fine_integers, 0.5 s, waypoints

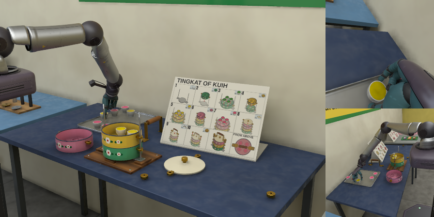R 653 99 32, -15 15 -98, 70 71 1, 32, tips 15 14 124, 15 79 126, 6 44 74, -10 40 66, -22 39 59. Base. Camera -695 -1316 659, 76 58 -30, 61 -79 -1
65309,9870,3226,-11151,-27254,-1258,3213,1468,1417,12438,1514,7898,12574,612,4362,7411,-990,4011,6612,-2163,3922,5936,0,0,0

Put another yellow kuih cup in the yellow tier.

65348,9862,3183,-11148,-27266,-1253,912,1477,2204,12444,1522,6873,12580,614,4310,7399,-992,4019,6570,-2145,3922,5939,-3,-2,-1
